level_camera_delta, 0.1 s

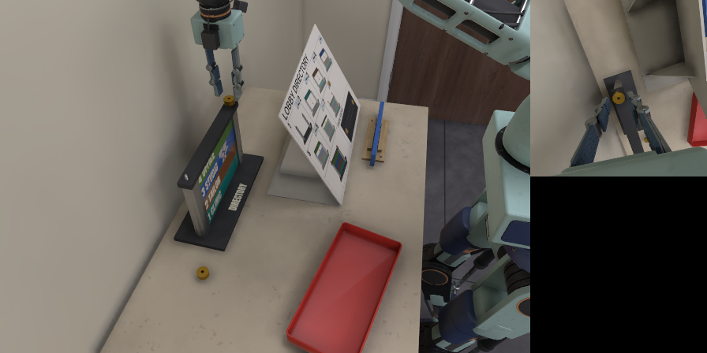R -127 561 836, 0 100 0, 94 0 -34, 38. Base. Camera 812, -5 72 69, 100 7 0

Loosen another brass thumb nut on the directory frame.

R500514500500500500500
